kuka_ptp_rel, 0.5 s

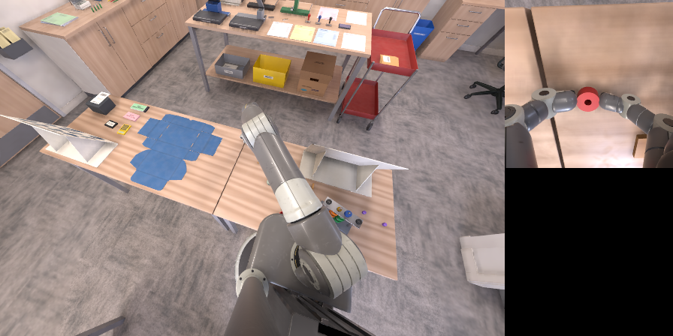R joints -45 78 -23 56 12 61 101, 644 387 805, 0 -3 -100, -10 -99 3, 25, tips 0 -26 158, 30 125 157, 0 22 161, -30 125 157. Torso joints 870. Base. Camera 2 177 1721, 45 15 -88, 31 -95 0

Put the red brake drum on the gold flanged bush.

PTP_REL {A1 -0.98, A2 -6.00, A3 -0.72, A4 7.05, A5 0.43, A6 -0.54, A7 0.60}
GRIP(6.3)
SET_thumb({thumb_x 0.0, thumb_y 9.6, thumb_z -4.0})
SET_index({index_x 0.0, index_y -13.8, index_z 10.7})
SET_middle({middle_x 0.0, middle_y -13.1, middle_z -6.0})
SET_ring({ring_x 0.0, ring_y -14.8, ring_z 11.0})
